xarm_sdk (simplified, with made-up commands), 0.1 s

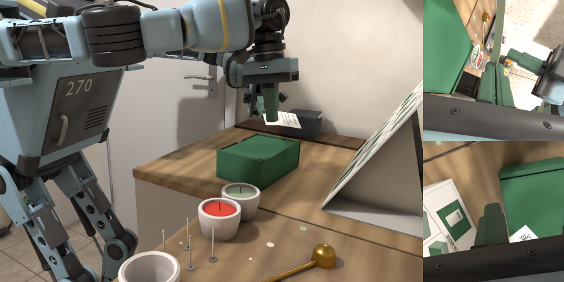R 629 -51 1023, 13 -5 -99, -95 28 -14, 0. L 590 64 1006, 39 -88 -26, 12 -23 97, 0. Base. Camera 749 -753 1185, -33 89 -30, 94 35 1
right.set_servo_cartesian([629.2, -50.6, 1023.0, -172.1, -0.6, -106.2])
right.set_gripper_position(0)
left.set_servo_cartesian([590.3, 64.1, 1006.4, 105.1, 0.7, 23.9])
left.set_gripper_position(1)
base.move(0.0, 0.0, 0.0)

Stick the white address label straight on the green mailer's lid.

right.set_servo_cartesian([629.2, -50.9, 1023.1, -172.1, -0.6, -106.2])
right.set_gripper_position(2)
left.set_servo_cartesian([585.8, 74.4, 1002.0, 101.3, 0.7, 9.0])
base.move(0.1, 0.2, 0.0)
